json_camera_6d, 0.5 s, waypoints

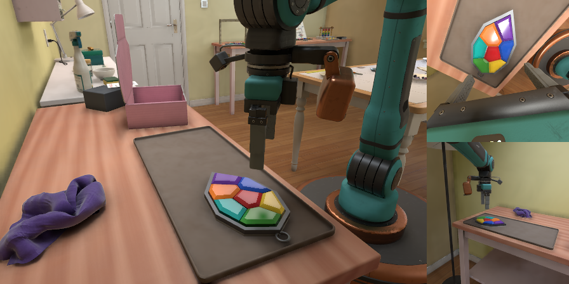R 84 6 486, 2 91 41, 32 -39 87, 110. Camera 326, -1 -91 -40
{"arm": {"position": [0.084, 0.006, 0.486], "rotation": [-0.949, -0.112, 0.295, 0.315, -0.390, 0.865], "gripper": 0.110}}

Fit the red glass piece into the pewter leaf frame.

{"arm": {"position": [0.100, -0.028, 0.487], "rotation": [-0.949, -0.113, 0.295, 0.316, -0.392, 0.864], "gripper": 0.110}}
